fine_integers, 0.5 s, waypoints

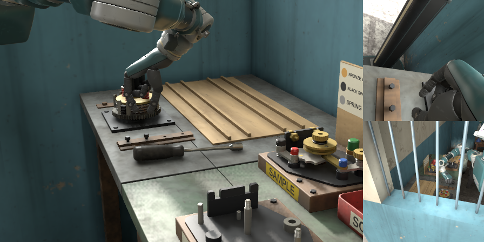R 278 -231 70, -3 4 -100, -70 71 5, 10, tips 15 29 124, 15 64 125, 6 44 74, -10 41 66, -21 39 60. Base. Camera -208 -1208 411, 49 81 -33, 85 -52 -3
27845,-23128,6996,11930,-28962,-757,954,1500,2917,12420,1537,6372,12503,623,4370,7416,-997,4072,6557,-2127,3874,5951,0,0,0

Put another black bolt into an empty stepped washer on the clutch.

26959,-25518,4496,12038,-28874,-658,956,1511,2899,12424,1479,6377,12507,613,4357,7311,-1001,4081,6511,-2080,3882,5920,1,-8,-1
